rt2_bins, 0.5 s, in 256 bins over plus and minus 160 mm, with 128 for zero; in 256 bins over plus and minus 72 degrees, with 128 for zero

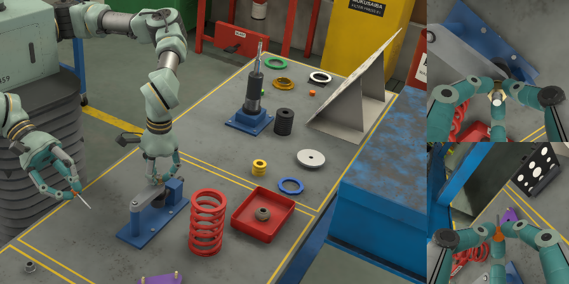R 592 -180 243, 90 8 -44, -40 -26 -88, 8, tips 0 -11 146, 11 6 146, -11 6 146. L 584 73 132, -1 -1 -100, -99 15 0, 15, tips 0 14 147, 14 -6 146, -15 -8 146. Base. Camera 1343 -671 995, -51 64 -57, 75 66 7

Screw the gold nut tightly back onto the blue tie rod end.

0 128 128 128 128 128 128 255 128 128 128 128 128 128 128 128 128 128 128 128 129 128 228 196 128 139 129 136 122 129 122 125 129 128 128 128
